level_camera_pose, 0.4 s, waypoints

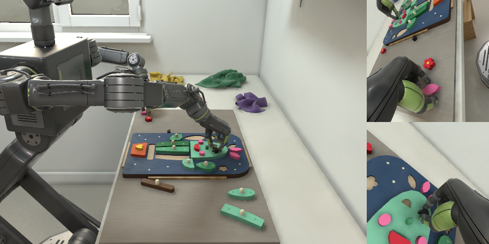R 119 580 1026, 1 100 -1, 100 -1 7, 2, tips 16 34 125, 16 56 126, 6 45 63, -10 43 55, -22 42 51. L -161 603 1393, 0 100 0, -53 0 85, 16, tips 15 -25 125, 15 -69 125, 6 -43 74, -10 -40 66, -22 -40 59. Base. Camera 1433, 0 43 90, 100 -1 0
R530645506501600499600499507002t500500500i500500500m500500500r500500500l500500500 L460651598500600500447500585016t500500500i500500500m500500500r500500500l500500500 B500500500

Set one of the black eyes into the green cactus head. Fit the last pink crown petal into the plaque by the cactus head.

R530645506501600499600499507004t500498500i500502500 L460651598500600500447500585006t500492500i500508500l501500499
